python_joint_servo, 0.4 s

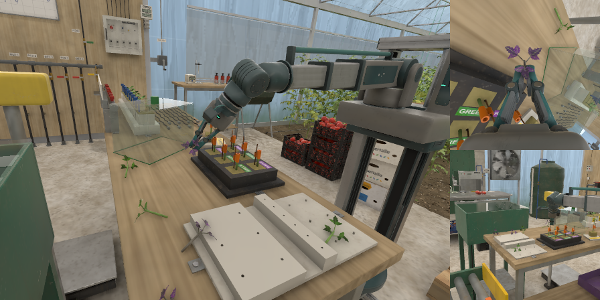R joints -5 87 131 131 -26 -62 -33, 872 -22 958, 45 -35 -82, 56 -60 57, 4. Torso joints 695. Camera 1099 543 1174, -46 -81 -35, -88 47 7
arm.servo_j([-0.082, 1.515, 0.131, 0.131, -0.455, -1.086, -0.572])
arm.gripper.move(0.004)
torso.move(0.695)

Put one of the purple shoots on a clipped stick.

arm.servo_j([-0.071, 1.489, 0.080, 0.079, -0.661, -0.840, 0.381])
arm.gripper.move(0.005)
